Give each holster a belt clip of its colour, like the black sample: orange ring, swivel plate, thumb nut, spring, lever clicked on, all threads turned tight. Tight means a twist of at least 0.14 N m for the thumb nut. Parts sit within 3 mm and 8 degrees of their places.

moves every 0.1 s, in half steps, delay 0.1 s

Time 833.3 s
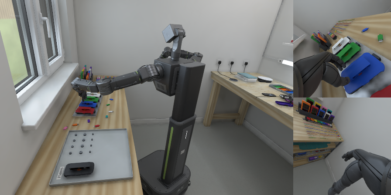C524 R541610685500600500435500576080t513489603i520590604m505589605r492534555l482533550e633575666 L388661571500600500508500400022t513478605i520444606m506444605r491466555l482467550e448603507

L521494500t501491497i499505498m499505498r500500498l500500499
L521498500t500497500i500502500m500502500r501500500l501500500
L518502500t500497499i500502500m500502500e501488489
L518504500t500493498i499504499m500504499r500500498l500500498e502492490
L514504498t499502500i500499500m500499500r499500500l499500500
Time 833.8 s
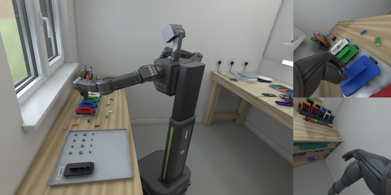C524 R542610685500600500435500576080t513489603i520590604m505589605r492534555l482533550e633575666 L392660571500600500508500400006t513470604i520451605m505451605r492466555l483467550e448601503

L513504500t500498500i500501500m500501500l499500500
L507506499t499504502i501499501m500499501l500500501
L506506500t500500501m500501500
L503506500t501492498i499504499m500504499r500500498l501500499
L503508500t500501500i500499500m500500501r500500501l501500500
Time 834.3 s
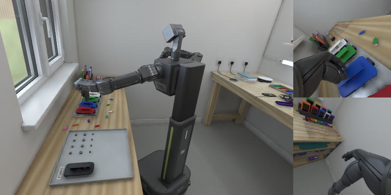C524 R542610685500600500435500576080t513489603i520590604m505589605r492534555l482533550e633575666 L394662571500600500508500400005t513469604i520452605m505452605r491466555l482467550e449601502

L502510499t500503501i500499500
L502512499l500500501
L502514499m500499500
L503514497
L503518497
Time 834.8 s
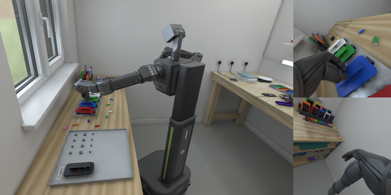C524 R542610685500600500435500576080t513489603i520590604m505589605r492534555l482533550e633575666 L394663571500600500508500400005t513469604i520452605m505452605r491466556l482467550e449602503

L502522499t500501500m500499500
L502526499500502500500
L502530499i500499501
L500532497
L500532497i500498501
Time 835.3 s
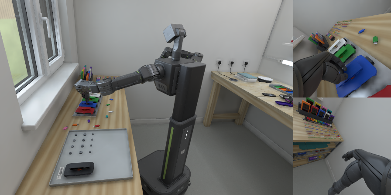C524 R542610685500600500435500576080t513489603i520590604m505589605r492534555l482533550e632575666 L394664571500600501508501400005t512470604i520452605m505452605r491466556l482467550e449602503

L500534497t501494498i500501499m500502499r500500499l500500499
Lt502489497i500504499m500505498r500500497l501500498
L500534497t502485495i499506498m500507497
L500528500t502485494r500500497l501500498
L499516498t502490496l501500498
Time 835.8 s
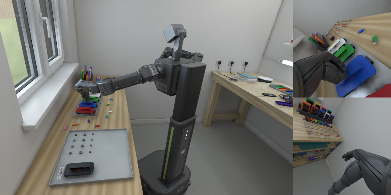C524 R543610685500600500435500576080t513489603i520590604m505589605r492534555l482533550e632575666 L394664571499600501508501400000t512464602i519456603m505456603r491466554l482467548e449603504

L500506497t502494498i500501500m500502499r500500498l500500498
L499494496t502495499i500500501m500501500r500500498l500500498
L500484497t501496499i500499501r500500498l500500498
L500472497t501497500m499500500r500500498
L503470497t500507503i501496502m500496502r500499504l500500505
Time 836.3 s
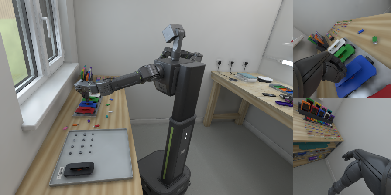C524 R541610685500600500435500576080t513489603i520590604m505589605r492534555l482533550e632575666 L394664571500600500507500400000t513463602i519456604m505456603r492467550l482467545e449602503

L503476497i501496501
Ll500500504
L502496499t500503500i500499500r500500502
hold
L502494499t500504500i500497500m500497500
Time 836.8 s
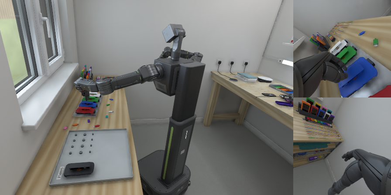C524 R542610685500600500435500576080t513489603i520590604m505589605r492534555l482533550e633575666 L394660571500600500507500400005t512469605i520451605m505452605r492466555l482467550e449600502

L502482499t500509500i500492500m500491500
L503464500t500513500i500487500m500486500
L504444499t500516500i500484500m500483500
L504428499500498500500t500518500i500482500m500483500
L507420499t500518500i500482500m500483500
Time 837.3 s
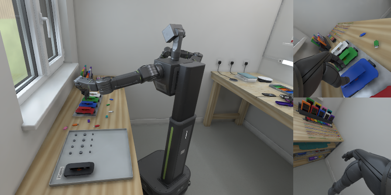C524 R541610685500600500435500576080t513489603i520590604m505589605r492534555l482533550e633575666 L394656571500600500507500400032t512482605i520438605m506438605r492466555l482467550e449599501

L508414501500496500500t500518500i500482500m500483500
L508414501500494500500t500517499i500486499m500484500
L511414501500492500500i500491498
L514414501500492500500i500496499
L517414501500490500500
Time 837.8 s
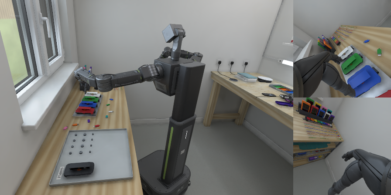C524 R541610685500600500435500576080t513489603i520590604m505589605r492534555l482533550e633575666 L395639571500600500510500401081t512509604i520413605m506412606r492466555l482467550e449593497

L520414502500488500500
L525414502500486500500
L529414504500482500500
L541416505502476499500
L559424507502462499500
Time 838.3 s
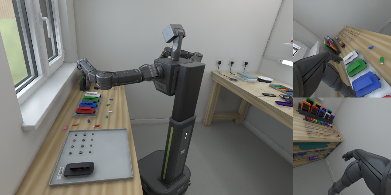C524 R541610685500600500435500576080t513489603i520590604m505589605r492534555l482533550e633575666 L399621572500600500519500402081t512511603i520411604m506411606r492466555l482467550e450587494

L579438512502450499500
L593460513500440500500
L594480514500438500500
L581494512502446499500
L560498509502460499500
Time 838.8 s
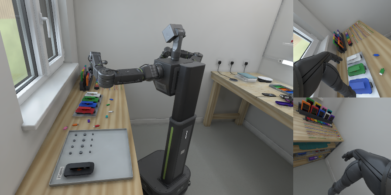C524 R542610685500600500435500576080t513489603i520590604m505589605r492534555l482533550e632575666 L414610574499600499551500414081t512511603i520411604m506411606r492466555l482467550e454581487

L535500504502476499500
R502498499
hold
hold
hold
